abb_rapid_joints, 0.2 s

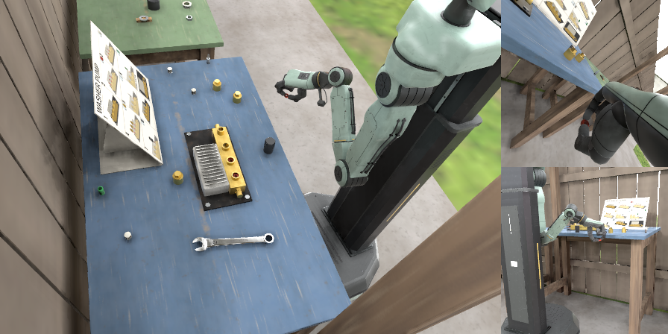R joints 103 -5 135 35 -87 -48, 123 -430 823, 3 -33 -94, 69 -68 26, 4, tips 22 39 128, 24 70 131, 9 54 76, -14 52 68. Torso joints 516. Base. Camera 813 484 1817, -32 -51 -80, -91 41 11
MoveAbsJ [102.7,-4.7,134.6,35.4,-87.3,-48.4], vmax, fine, tool0;
g_MoveTo 4.0;
Set_thumb [22.3,38.7,128.0];
Set_index [24.2,69.9,130.7];
Set_middle [8.5,53.6,75.8];
Set_ring [-13.6,51.7,67.7];
Set_torso [516.0];
Set_base [0.0,0.0,0.0];

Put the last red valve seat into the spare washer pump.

MoveAbsJ [102.7,-5.1,134.1,35.4,-86.7,-48.8], vmax, fine, tool0;
g_MoveTo 0.0;
Set_thumb [23.3,47.7,124.0];
Set_index [25.3,62.1,126.9];
Set_middle [8.7,53.8,76.4];
Set_ring [-13.6,50.8,68.2];
Set_torso [540.9];
Set_base [-0.2,0.0,0.0];
